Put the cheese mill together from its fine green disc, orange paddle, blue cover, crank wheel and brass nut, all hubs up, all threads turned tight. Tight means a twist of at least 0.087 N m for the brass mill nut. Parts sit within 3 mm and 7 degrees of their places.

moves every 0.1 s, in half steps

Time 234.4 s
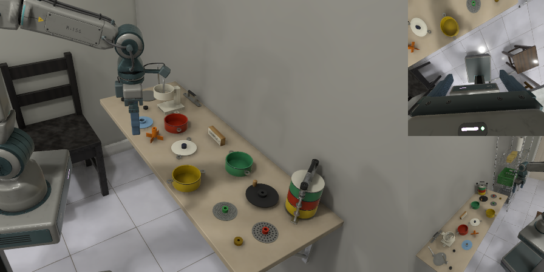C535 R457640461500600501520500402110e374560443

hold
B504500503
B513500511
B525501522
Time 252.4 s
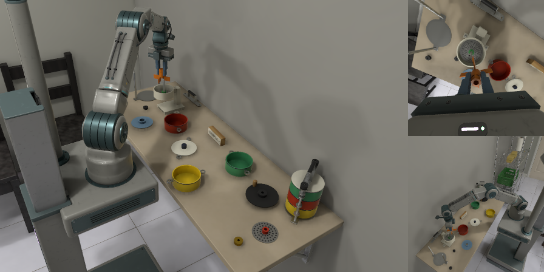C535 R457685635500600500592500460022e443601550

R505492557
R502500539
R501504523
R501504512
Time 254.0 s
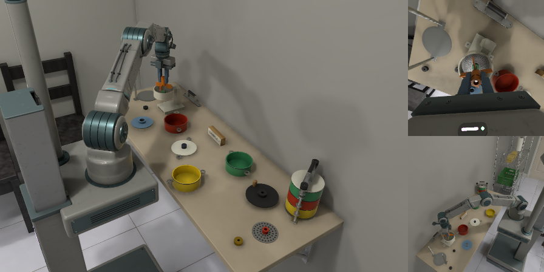C535 R457702643501600500592499460022e444618559

R500550500
R502538499
R502526499
R500512500
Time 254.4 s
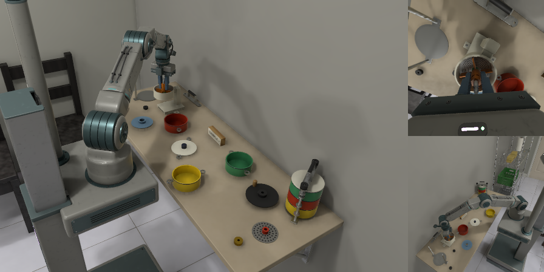C535 R457709643501600500592499460022e444621561

hold
hold
R500502500500500500534
hold
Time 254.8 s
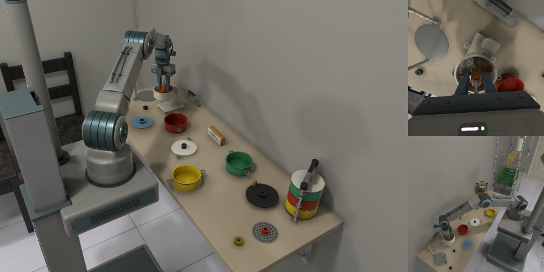C535 R457709643501600500592499460045e444622561

hold
hold
R500488500
R500472500
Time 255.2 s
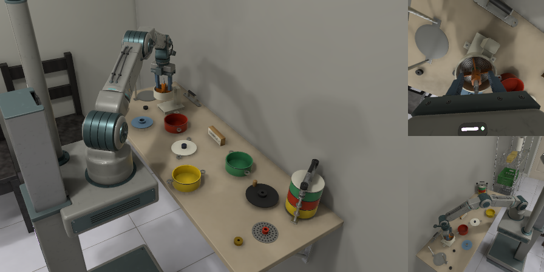C535 R457708643501600500592499460056e444621561

R498448497
R493426490
R481442472
R460492445
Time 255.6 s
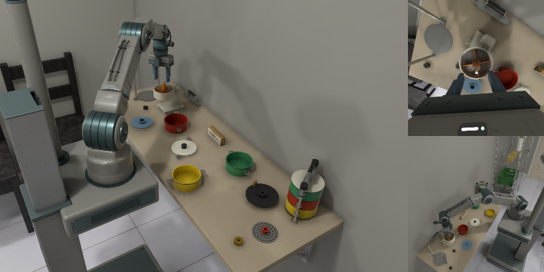C535 R454697639501600500592499460056e443613557

R446536428
R444554424e467448472
R448560427e467464479
R449562428
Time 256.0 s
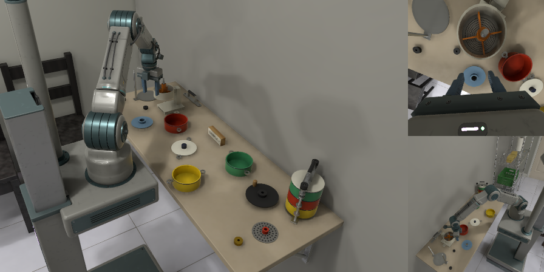C535 R444707625501600500592499460056e436601551

R452566433
R458568444
R469568458
R482564473
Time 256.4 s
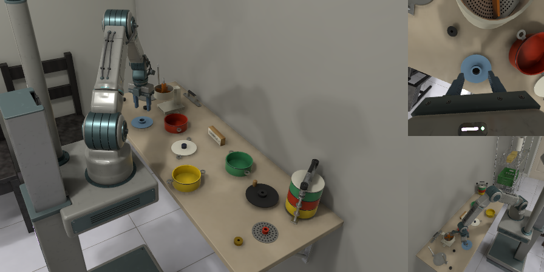C535 R435721613501600500592499460056e432600550

R492550488
R498536497
R500520500
hold
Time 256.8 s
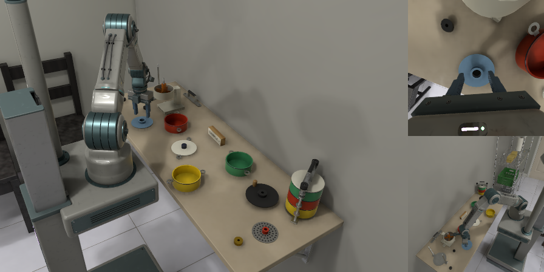C535 R434729611501600500592499460056e431604553

hold
hold
hold
R499510496499500503500
R499520491
